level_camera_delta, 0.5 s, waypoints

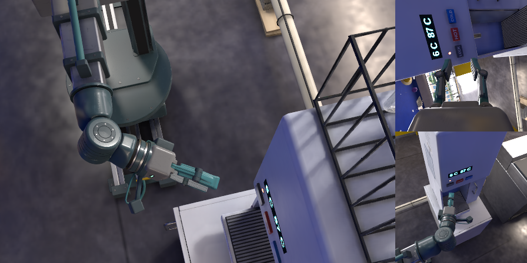R 15 996 233, 89 37 -27, -36 93 11, 42. Camera 2142, 0 95 33, 100 0 0

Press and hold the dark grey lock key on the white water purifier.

R482491507500500500554
